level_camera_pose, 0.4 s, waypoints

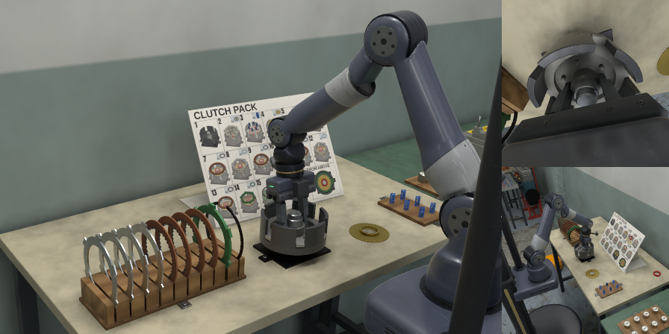R 130 685 1333, 12 98 -15, 79 0 61, 51. Base. Camera 749, 2 38 93, 100 -5 0
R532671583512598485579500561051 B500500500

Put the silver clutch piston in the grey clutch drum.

R532671583512598485579500561064
